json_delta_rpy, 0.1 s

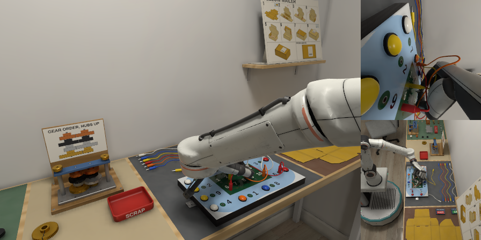R 539 -169 39, -22 -80 -56, 93 -34 12, 0, tips 22 54 154, 26 77 158, 9 64 89, -14 61 79, -31 60 72. Base. Camera 90 313 419, 84 -44 -31, -48 -88 -3

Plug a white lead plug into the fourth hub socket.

{"arm": {"thumb": {"thumb_x": -0.5, "thumb_y": -5.1, "thumb_z": 2.0}, "index": {"index_x": -1.0, "index_y": 6.5, "index_z": 1.9}, "middle": {"middle_x": 0.0, "middle_y": -1.0, "middle_z": 5.7}, "ring": {"ring_x": -0.2, "ring_y": -2.5, "ring_z": 4.9}, "little": {"little_x": 0.1, "little_y": -1.5, "little_z": 3.1}}}
